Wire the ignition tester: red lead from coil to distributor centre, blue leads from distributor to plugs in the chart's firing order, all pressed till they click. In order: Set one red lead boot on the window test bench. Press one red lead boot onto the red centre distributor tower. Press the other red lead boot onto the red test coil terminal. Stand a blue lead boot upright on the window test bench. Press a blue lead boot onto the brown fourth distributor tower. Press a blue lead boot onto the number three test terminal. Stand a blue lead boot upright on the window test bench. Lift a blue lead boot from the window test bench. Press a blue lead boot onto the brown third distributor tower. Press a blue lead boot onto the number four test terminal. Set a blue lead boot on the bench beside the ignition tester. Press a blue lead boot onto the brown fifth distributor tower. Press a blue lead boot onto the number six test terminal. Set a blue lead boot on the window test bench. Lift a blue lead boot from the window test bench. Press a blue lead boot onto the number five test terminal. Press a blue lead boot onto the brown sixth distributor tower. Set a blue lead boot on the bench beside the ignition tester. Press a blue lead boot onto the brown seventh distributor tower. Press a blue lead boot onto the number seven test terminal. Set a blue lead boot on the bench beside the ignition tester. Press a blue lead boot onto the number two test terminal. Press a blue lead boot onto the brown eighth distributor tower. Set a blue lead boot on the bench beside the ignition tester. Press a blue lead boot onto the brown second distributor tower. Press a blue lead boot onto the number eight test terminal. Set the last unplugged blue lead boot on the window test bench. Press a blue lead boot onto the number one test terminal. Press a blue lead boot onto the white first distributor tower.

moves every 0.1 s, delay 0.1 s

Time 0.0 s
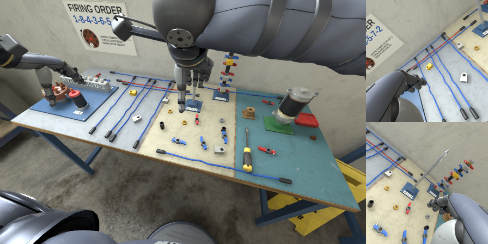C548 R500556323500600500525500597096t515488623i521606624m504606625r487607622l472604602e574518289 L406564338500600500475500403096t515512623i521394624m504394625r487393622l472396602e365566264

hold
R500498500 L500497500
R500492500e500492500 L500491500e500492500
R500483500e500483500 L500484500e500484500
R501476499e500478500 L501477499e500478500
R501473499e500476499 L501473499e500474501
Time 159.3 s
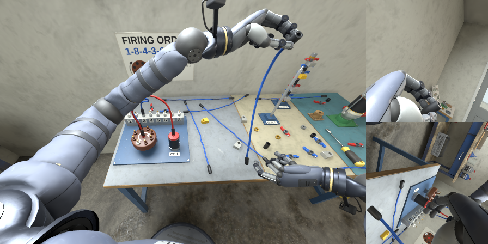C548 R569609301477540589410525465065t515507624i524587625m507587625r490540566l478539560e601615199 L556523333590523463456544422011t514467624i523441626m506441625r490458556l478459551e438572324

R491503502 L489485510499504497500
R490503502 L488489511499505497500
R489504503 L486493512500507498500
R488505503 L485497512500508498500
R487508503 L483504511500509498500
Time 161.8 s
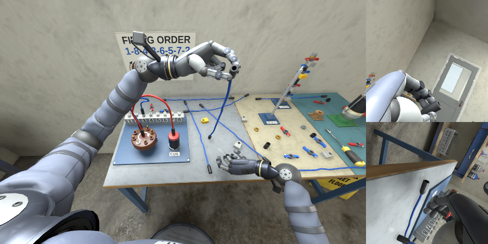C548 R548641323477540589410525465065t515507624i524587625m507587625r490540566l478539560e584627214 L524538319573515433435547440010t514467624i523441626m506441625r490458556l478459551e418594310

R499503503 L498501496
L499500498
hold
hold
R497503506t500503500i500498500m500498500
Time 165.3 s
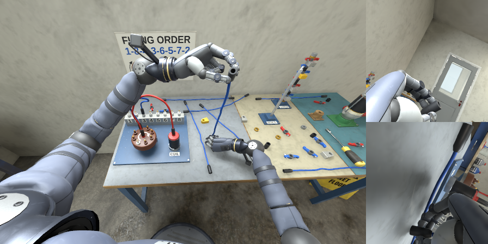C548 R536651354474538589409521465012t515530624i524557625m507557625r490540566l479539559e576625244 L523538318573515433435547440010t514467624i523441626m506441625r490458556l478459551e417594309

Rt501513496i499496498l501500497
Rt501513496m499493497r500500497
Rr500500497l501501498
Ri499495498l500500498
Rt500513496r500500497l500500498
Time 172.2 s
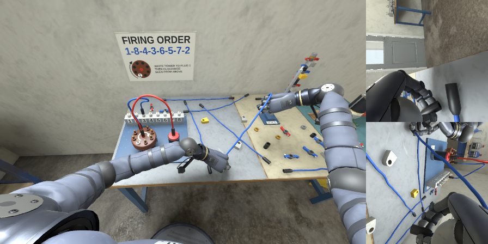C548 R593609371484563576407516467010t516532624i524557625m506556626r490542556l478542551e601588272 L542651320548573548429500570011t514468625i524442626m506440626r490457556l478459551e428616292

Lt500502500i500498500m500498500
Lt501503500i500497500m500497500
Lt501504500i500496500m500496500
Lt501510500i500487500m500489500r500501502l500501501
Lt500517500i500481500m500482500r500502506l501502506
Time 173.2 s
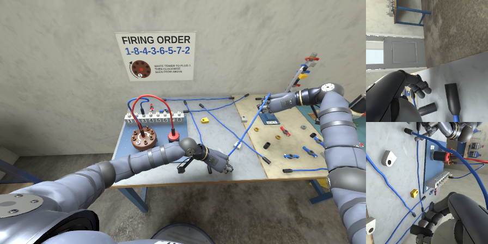C548 R593609371484563576407516467010t516531624i524556625m506556626r490542556l478542551e601588272 L542651320548573548429500570057t515489625i524418626m506418626r490459563l478461558e428616292

Lr500500502l501500502
Lr500500502
L500499500r500500502
L499497500499500501500
L497494499497500503500r500501501
L495491499496500505500
L494488499494500506500r500501501
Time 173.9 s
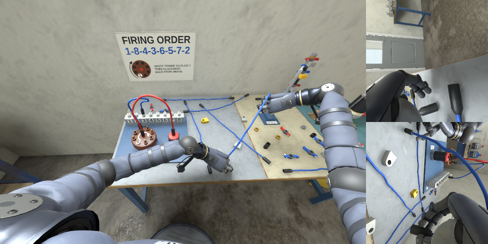C548 R593609371484563576407516467010t516531624i524556625m506556626r490542556l478542551e601588272 L540649320545577546429500570056t515489625i524418626m507418626r490460565l479461559e429615294

L494485498492500507500
L493484497492500508500
L493485497492500508500
L494488498493500506500
L496491499495500504500
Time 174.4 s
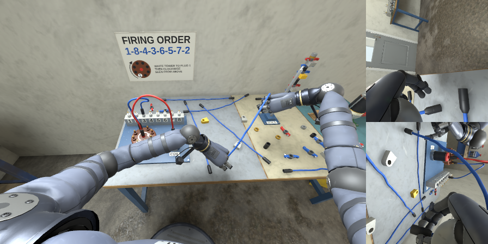C548 R593609371484563576407516467010t516531624i524556625m506556626r490542556l478542551e600588272 L536642318534588534429500570056t515489625i524418626m507418626r490460566l479461559e430610300

L498495499
L500498500499500501500
hold
hold
L507506500501501504500t500496500i500503500m500505500
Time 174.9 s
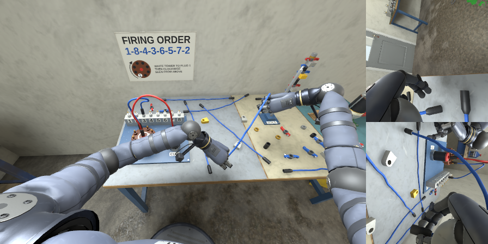C548 R593609371484563576407516467010t516531624i524556625m506556626r490542556l478542551e601588272 L536641318532589532429500570056t515489625i524418626m507418626r490460566l479461559e431610301

L515512500502502508500i500504500
L522516503502502509500t500496500m500506500
L524518507501501509500t500496500i500506500m500506500
L519516509t500496500i500506500m500506500
L512511509500500502500t500496500i500506500m500506500
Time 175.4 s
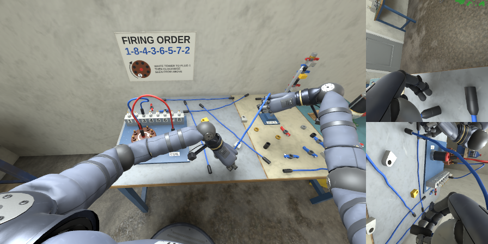C548 R593609371484563576407516467010t516531624i524556625m506556626r490542556l478542551e600588272 L545649321520592533432489572043t515484625i524425626m507427626r490460566l479461559e446608304

L505506507t500495500i500507500m500506500
L503503504t500495500i500507500m500506500
Lt500495500i500507500m500506500
Lt500495499i500507499m500506499
Lt500494499i500507499m500506499
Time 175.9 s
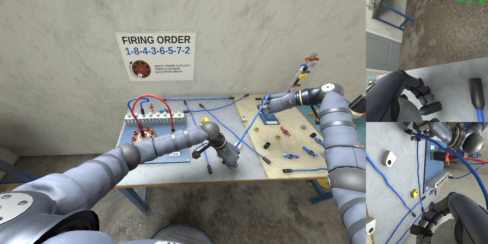C548 R593609371484563576407516467010t516531624i524556625m506556626r490542556l478542551e600588272 L547651323520592533432489572024t515476624i524436626m507437625r490460566l479461559e449607304

Lt500495500i500507500m500506500
Li500505500m500505500
Lt500497500i500505500m500505500
Lt500495500i500506500m500505500
Lt500494500i500506500m500505500
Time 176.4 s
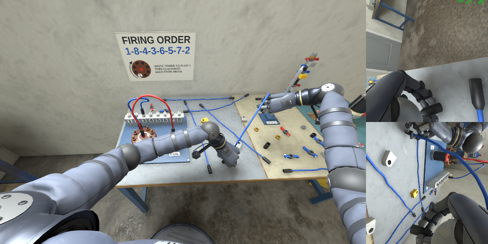C548 R593609371484563576407516467010t516531624i524556625m506556626r490542556l478542551e600588272 L547651323520592533432489572013t515471625i524443626m507444625r490460566l479461559e449607304

Lt500498500i500502500m500501500
Lt501492498i499504498m499503498r500500499l500500499
Lt501485495i498506496m499506496r500500497l500500497
Lt502481494i498508496m499508496
Lr500500497
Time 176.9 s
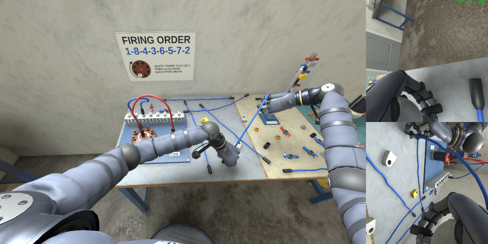C548 R593609371484563576407516467010t516531624i524556625m506556626r490542556l478542551e600588272 L547651323520592533431489572010t515470624i524444625m506445625r490460563l479461557e449607304

Lt502482494i498510497m500509496r500500497l501499498
Ll501499498
Lr500500497l501499498
L500498500t502482494r500499497l500500498
R498497499 L499492500
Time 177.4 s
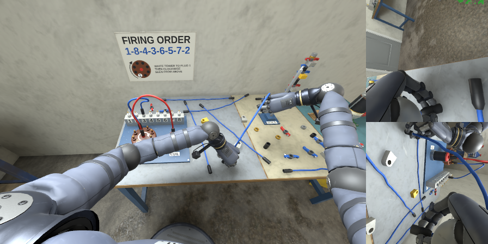C548 R593609371484563576407516467010t516531624i524556625m506556626r490542556l478542551e600588272 L547651323520592533432489572010t515470624i524445626m507445625r490460560l479460554e449607304

R495493497 L498484500t502481494i498510496r500499497l500500498
R492489495499501501500 L497475501501500499500
R490485494 L495467501
R487480492499501501500 L491459503501500498500r500499499l500499499
R484477490499502501500 L488452504501500498500
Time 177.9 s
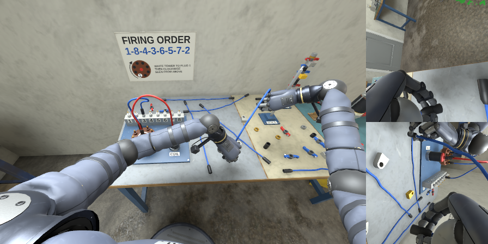C548 R588603368484564575406514468010t516531624i524556625m506556626r490542556l478542551e601589270 L545636324522591535431489572009t515470624i525445626m507445625r490459557l479459552e446603308

R482475489499502502500 L484451506502500497500
R482473489499501502500 L481451507502500496500r499499499l500499499
R482472489498501501500 L477452508502500496500
R481472489498502501500 L476453509503500496500
R480472489499502502500 L475454509503500496500
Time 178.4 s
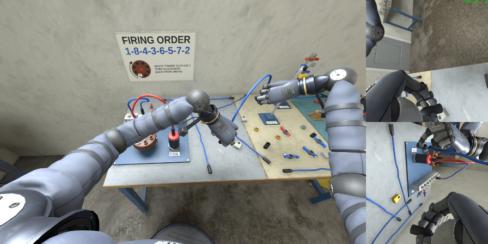C548 R579588362486566574405512471010t516532624i524556625m506556626r490542556l478542551e602590269 L535610328528588539431491571009t515470624i525445626m507445625r490458556l478458551e437595313

R481472488499502502500 L475455509503501495500
R481471488 L475455510503501495500
R481471489499501501500 L475454510503500495500
R480472489498502502500 L475454509502500496500
R481473488498502502500 L475454509502500496500
